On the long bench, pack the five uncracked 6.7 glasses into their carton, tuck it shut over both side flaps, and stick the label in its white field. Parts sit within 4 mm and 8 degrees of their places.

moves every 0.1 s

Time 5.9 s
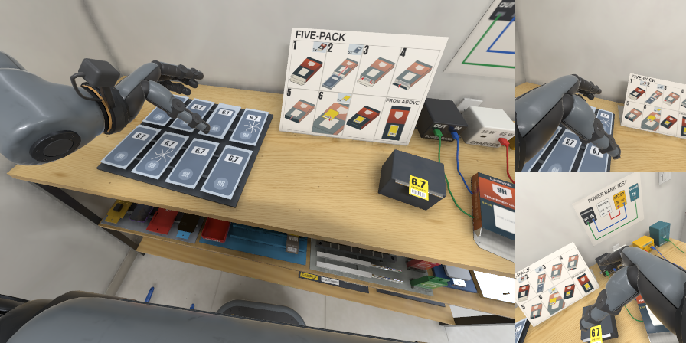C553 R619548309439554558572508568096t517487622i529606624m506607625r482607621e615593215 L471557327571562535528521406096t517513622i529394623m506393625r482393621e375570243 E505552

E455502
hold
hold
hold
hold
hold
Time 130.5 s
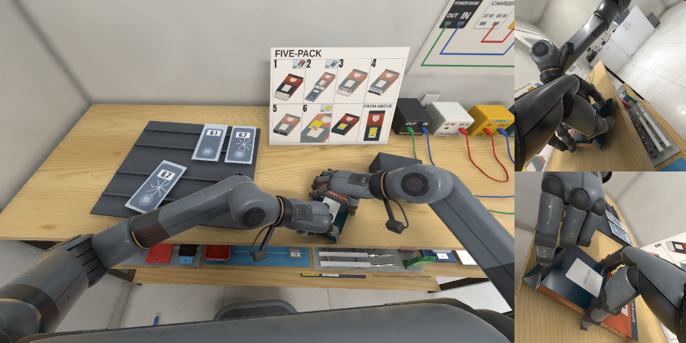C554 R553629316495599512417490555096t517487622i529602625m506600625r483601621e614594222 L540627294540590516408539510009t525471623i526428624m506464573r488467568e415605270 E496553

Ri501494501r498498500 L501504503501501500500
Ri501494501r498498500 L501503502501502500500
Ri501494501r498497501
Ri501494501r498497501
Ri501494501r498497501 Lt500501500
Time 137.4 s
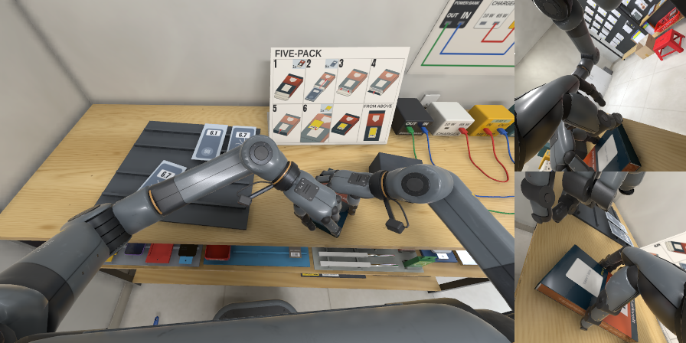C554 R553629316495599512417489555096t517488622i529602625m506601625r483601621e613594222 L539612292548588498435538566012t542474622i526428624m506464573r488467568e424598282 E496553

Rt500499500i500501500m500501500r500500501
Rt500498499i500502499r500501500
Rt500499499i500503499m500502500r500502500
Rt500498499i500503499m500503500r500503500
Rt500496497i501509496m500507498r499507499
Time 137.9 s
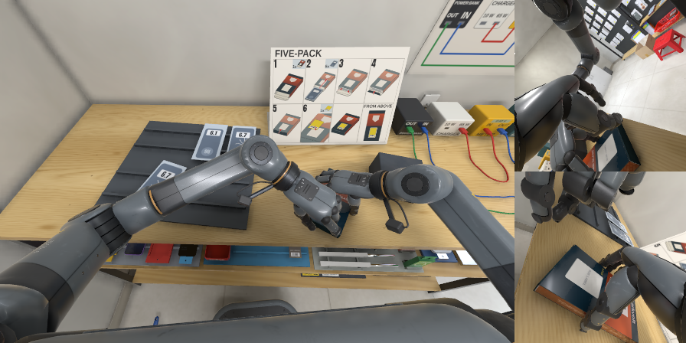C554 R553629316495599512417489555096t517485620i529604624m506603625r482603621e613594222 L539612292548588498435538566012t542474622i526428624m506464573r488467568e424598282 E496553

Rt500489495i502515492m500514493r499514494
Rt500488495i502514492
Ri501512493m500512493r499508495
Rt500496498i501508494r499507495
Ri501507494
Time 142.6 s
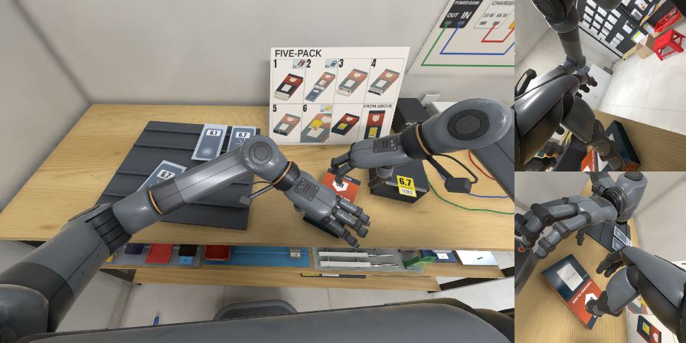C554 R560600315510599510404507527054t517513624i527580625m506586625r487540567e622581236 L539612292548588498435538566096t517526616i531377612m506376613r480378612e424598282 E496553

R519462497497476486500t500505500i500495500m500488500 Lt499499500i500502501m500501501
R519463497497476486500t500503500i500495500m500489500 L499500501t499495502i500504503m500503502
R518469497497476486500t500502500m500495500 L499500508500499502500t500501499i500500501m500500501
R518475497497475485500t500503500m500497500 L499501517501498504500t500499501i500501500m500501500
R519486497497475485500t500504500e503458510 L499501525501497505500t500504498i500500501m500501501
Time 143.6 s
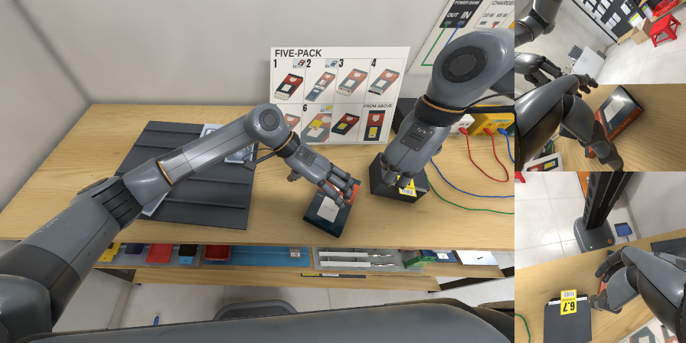C554 R582591311545585527437552442036t517520624i526573625m506573625r487540567e626543249 L537614317531595505423523559096t517527615i531380614m506378616r480378612e430589292 E496553

R518525496497476486500 L498503539503496508500
R517525496497477487500 L498503536503496508500
R517524498497480488500 L499502533502496507500
R516523500498484490500 L499502529502496506500
R514520503499490494500 L499502524502497505500
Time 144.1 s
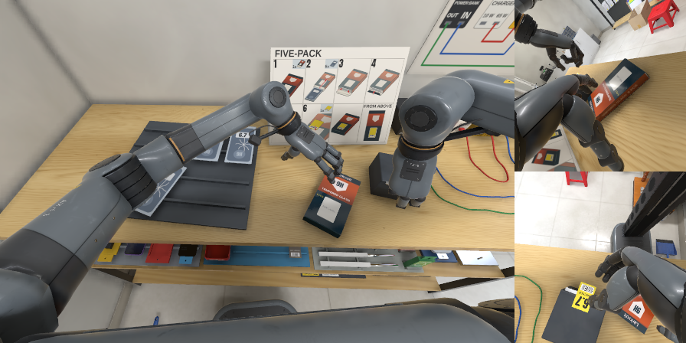C554 R591604311550576541475558423037t517520624i526573625m506573625r487540567e626541249 L536616336518598510417510554096t517528615i531379614m506378616r480378612e439580298 E496553

R511517505 L499501517501498504500
R506510505500499500500 L499500509
R502503502
hold
hold
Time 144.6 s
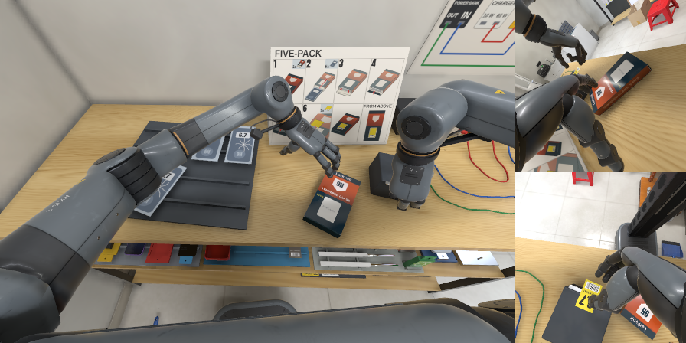C554 R594607313550576542477558422037t517520624i526573625m506573625r487540567e626543250 L536616339516598511416508554096t517528615i531379614m506378616r480378612e442577299 E496553

hold
hold
R503507502
R506513504
R508513505
R507511505
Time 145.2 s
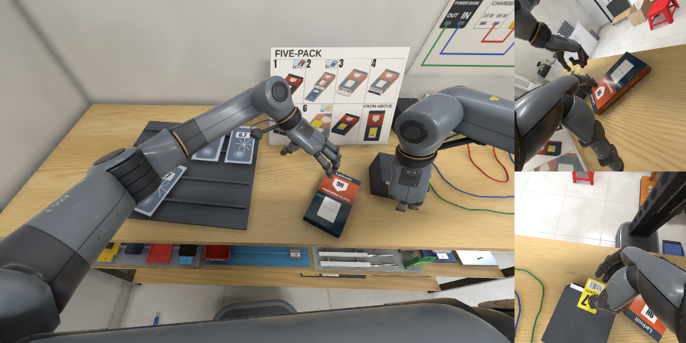C554 R596611314550576542477558422037t517520624i526573625m506573625r487540567e626545250 L536616339516598511416508553096t517528615i531379614m506378616r480378612e442577299 E496553

R504506503
hold
hold
R499500500
hold
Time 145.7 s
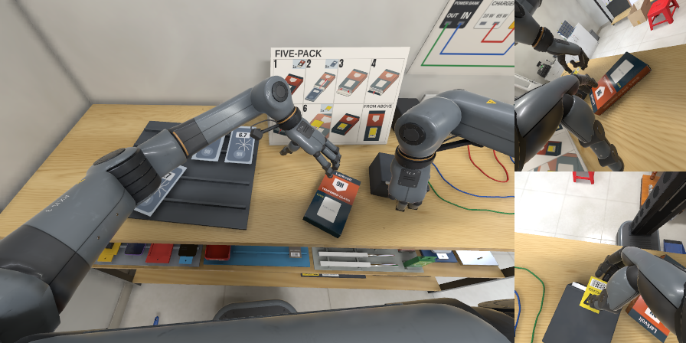C554 R597613315550576542477558422037t517520624i526573625m506573625r487540567e626546250 L536616339516598511416508553096t517528615i531379614m506378616r480378612e442577299 E496553

Rt500503500i500497500m500497500
Rt500506500i500495500m500495500
Ri500495500m500495500
Rt499505500i499495500m500495500
Rt499504500i499495500m500495500
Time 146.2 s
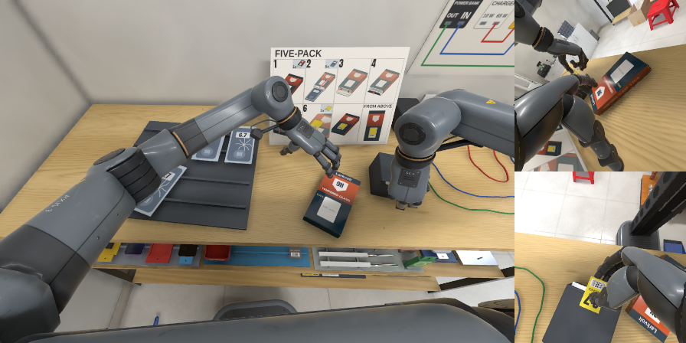C554 R597613315550576542477558422024t517527624i525567625m506567625r487540567e626547250 L536616339516598511416508553096t517528615i531379614m506378616r480378612e442577299 E496553

Rt500504500i499495500m500495500
Rt500505500i499494500m500495500
Rt500505500i499494500m500495500
Rt500505500i499494500m500495500
Rt500505500i499494500m500495500
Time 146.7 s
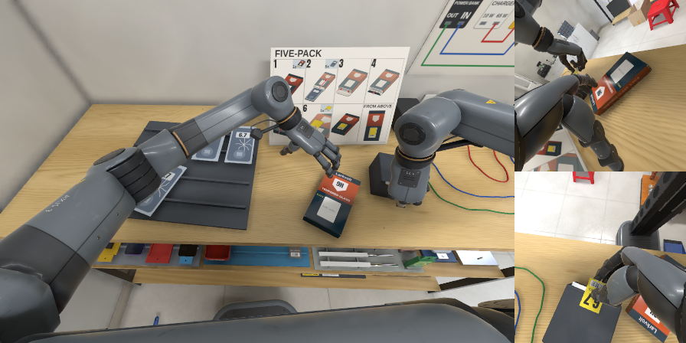C554 R597613315550576542477558422009t517534624i525558625m506559625r487540567e626547250 L536616339516598511416508553096t517528615i531379614m506378616r480378612e442577299 E496553

Rt500505500i499494500m500495500
Rt500505500i499494500m500494500
Rt500505500m500494500
Rt500502499i500497499m500499499
Rt501506498i500496498m500498498r500500499
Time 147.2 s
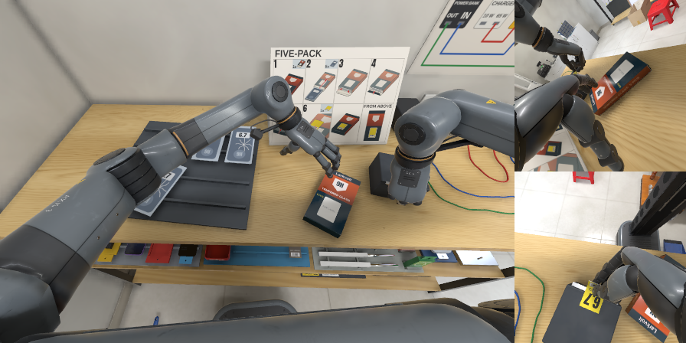C554 R597613315550576542477558422000t517539624i524553625m506553625r487540567e626547250 L536616339516598511416508553096t517528615i531379614m506378616r480378612e442577299 E496553

Rt501511496i499493497m500496497r500500497
Rt501513495i499493497m500495497
Ri499492497m500496498r500500497
Rr500500497
Rr500500497
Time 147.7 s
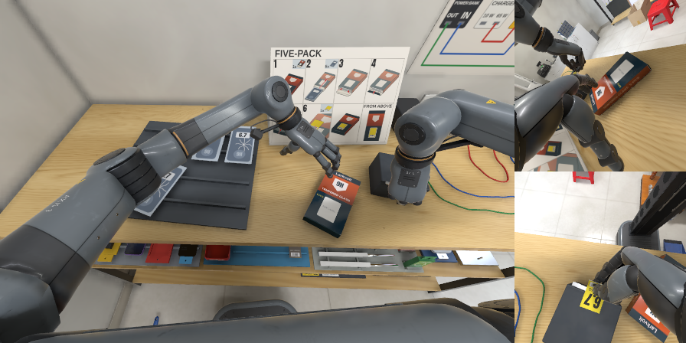C554 R597613315550576542477558422000t517540623i524552625m506551623r487540562e626547250 L536616339516598511416508553096t517528615i531379614m506378616r480378612e442577299 E496553

Rr500500497
Rr500500497
hold
Rr500501498
R500498499
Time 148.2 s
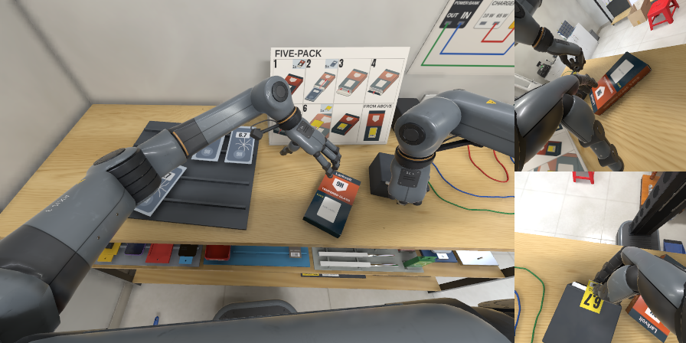C554 R597613315550576542477558422000t517540623i524552625m506551623r487541558e626547250 L536616339516598511416508553096t517528615i531379614m506378616r480378612e442577299 E496553

R500487499
R497476498t502512496r500501499
R482470495501503499500
R464471492502506499500t502509497i500494498m500497499r500501499
R448483490502509499500t501508497i500495498r500501499e494530533
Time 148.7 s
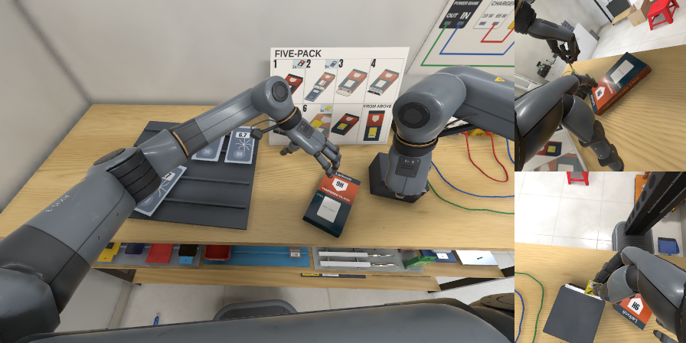C554 R587600312553575540472560425000t517540623i524551625m506552624r487542557e626546253 L536616339516598511416508553096t517528615i531379614m506378616r480378612e442577300 E496553

R437496488503511499500t502510497i499494498e485529549
R435508488503511499500t502511496i499493497m500495497e480521553
R439516488502510499500e475514552
R446521489502509499500m500495498e473509547
R454522491502507500500m500496498e473505539
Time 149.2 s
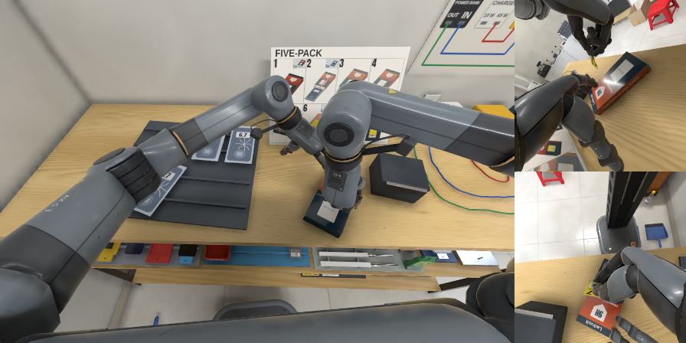C554 R555606306562571533462564433000t517540623i524551624m506552624r486543556e615556279 L536616339516598511416508553096t517528615i531379614m506378616r480378612e442577299 E496553

R464519493502506501500e477503529
R475513495501504501500e483499520
R487507497500502501500e491499510
R495503498500501501500t501509497i500495498e497500503
R500501499t501507498m500498499
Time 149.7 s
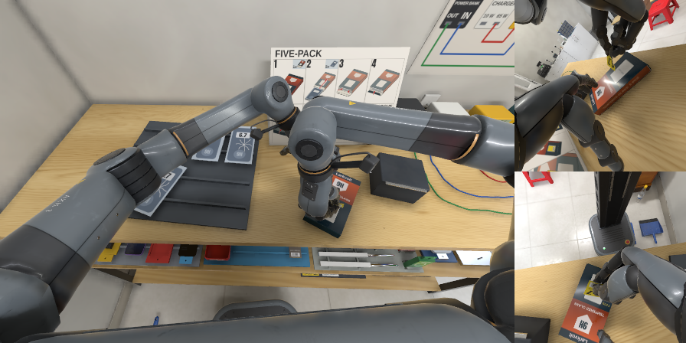C554 R546612304563571531458565437000t517540623i524551624m506552623r486543556e607557289 L536616339516598511416508553096t517528615i531379614m506378616r480378612e442577299 E496553

hold
hold
Ri500496499m500497499 L500500500
R500501501501501501500 L501501499
R501502503504502503500 L503503496
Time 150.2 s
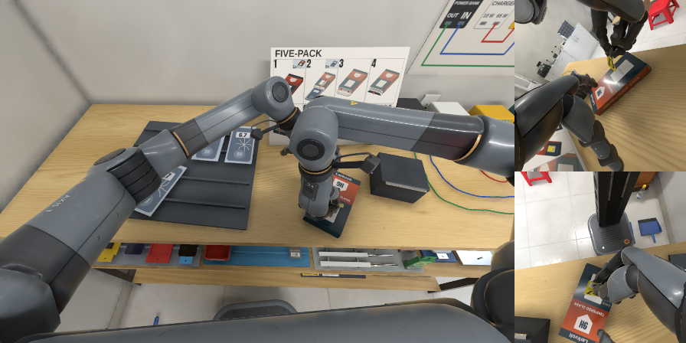C554 R546612304563572531457565438000t517540623i524551625m506552624r486543556e607557288 L537616339516598511416508553096t517528615i531379614m506378616r480378612e442577299 E496553

R503503505506504505500 L504505494
R503504506507505507500 L504505493
R503505506508505507500 L504506493
R503505506508505507500 L505507492
R502507505507504506500 L505507492
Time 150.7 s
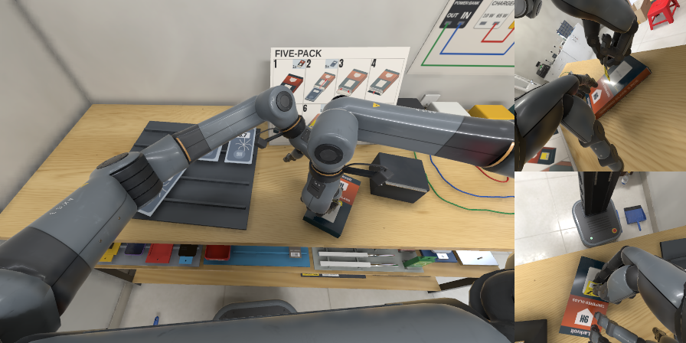C554 R547614308557574536444567452000t517540623i524551625m506552624r486543556e613555282 L539620335516598511416508554096t517528615i531379614m506378616r480378612e442579298 E496553

R501511502505502502500 L505507491
R499513499503501500500 L505507492
R497511498500500501500 L504506494
R498508498497500502500 L503504495
R499506497496500503500 L503503495
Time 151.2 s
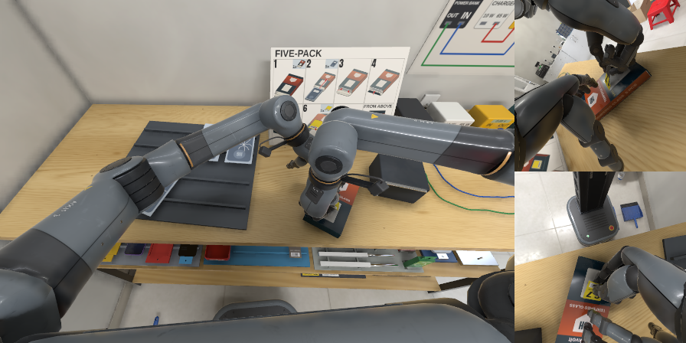C554 R547620307556575535441566453000t517540623i524551625m506552624r486543556e614556280 L541623332516598511416508553096t517528615i531379614m506378616r480378612e442581297 E496553

R499504497497500502500 L502503496
R499502499
hold
hold
hold
hold
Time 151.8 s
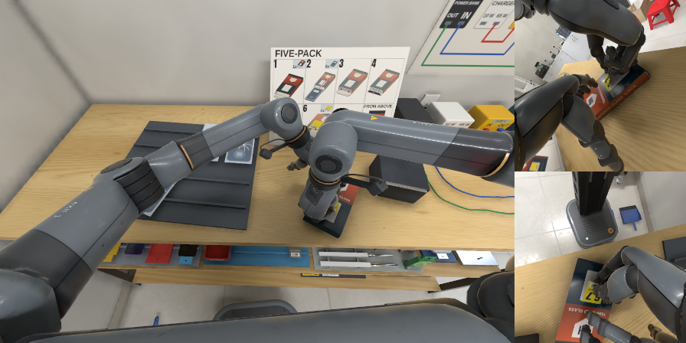C554 R547621307555577534440564452000t517540623i524551625m506552624r486543556e614557280 L542623331516598511416508553096t517528615i531379614m506378616r480378612e442581297 E496553

R501500497
R501500496500499500500
R501500497
hold
hold
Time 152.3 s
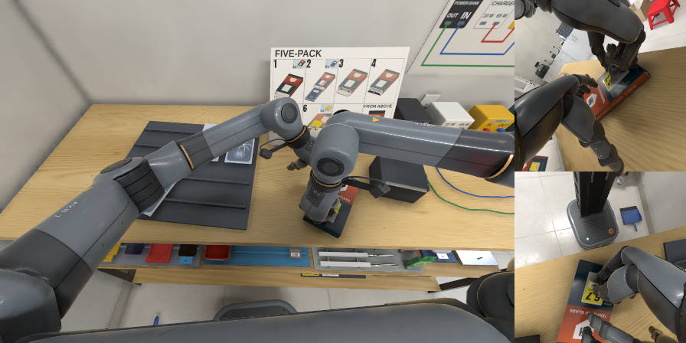C554 R547621306554577535441564451000t517540623i524551625m506552624r486543556e615557279 L542623331516598511416508553096t517528615i531379614m506378616r480378612e442581297 E496553

hold
L495502495
L490504490
L490507490
R499499500500501500500 L493508493500499500500
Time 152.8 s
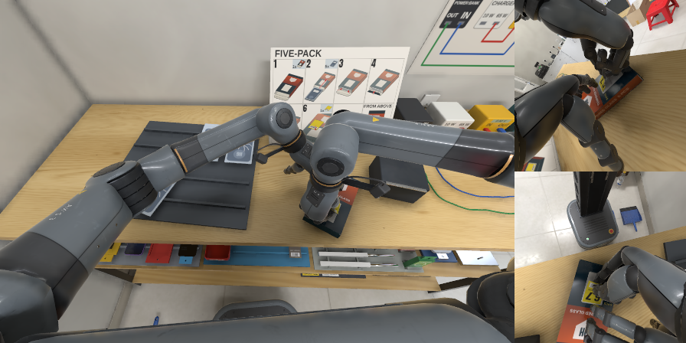C554 R547621306554577535441564451000t517540623i524551625m506552624r486543556e615557279 L539625328516598511416508553096t517528615i531379614m506378616r480378612e438583296 E496553

L497509496
R500500501m500496497 L500508499
R500502501
R500502501 L500501500
R500501500
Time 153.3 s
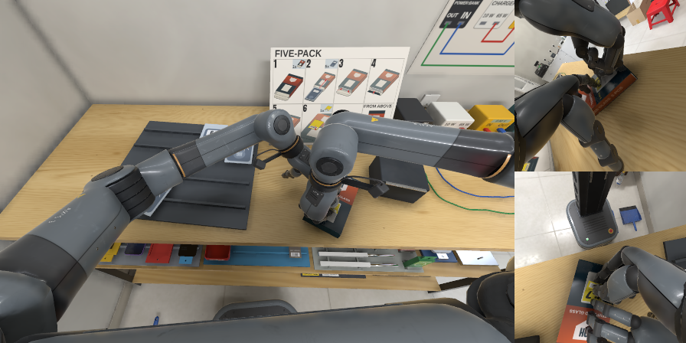C554 R547622306555577534440564452000t517540623i524551625m506551623r486543556e614557280 L538628327516598511415508553096t517528615i531379614m506378616r480378612e437585295 E496553

Li500501501
hold
hold
Rt502508497m500497499 L500502500
R500500500 L500503500
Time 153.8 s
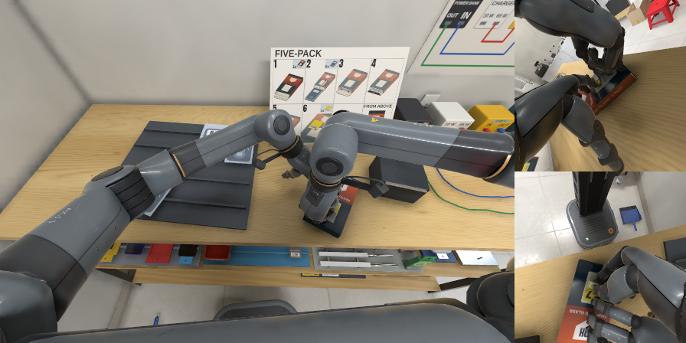C554 R547622306555577534440564452000t517540623i524551625m506551623r486543556e614557279 L538628327516598511415508553096t517528614i531379614m506378616r480378612e437585295 E496553

hold
Li500502501
L500502500501500501500
hold
hold
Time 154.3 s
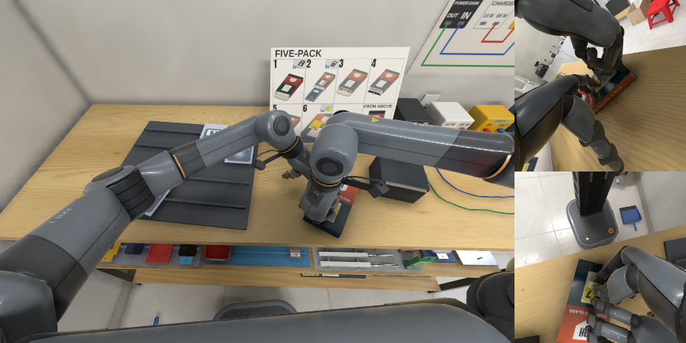C554 R547622306555577534440564452000t517540623i524551625m506551623r486543556e615557279 L538628327516598511415508553096t517528614i531379614m506378616r480378612e437585295 E496553

L500504500
L500506500i500503501
hold
Lm500501500
hold
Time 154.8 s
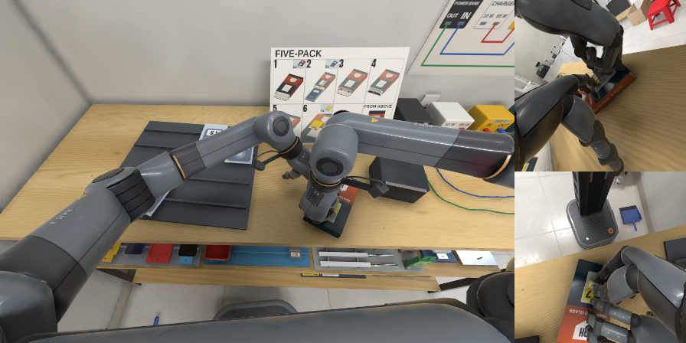C554 R547622306555577534440564452000t517540623i524552625m506551623r486543556e615557280 L538629327517598510416509553096t517528614i531378613m506378616r480378612e437585295 E496553

Li500504503m500501500
hold
Li499505503
Rt501506498m500498499
Rt500502500i500499500m500499500 L500505499
R501499501t500499500i500501500m500501500 L499505499501501502500
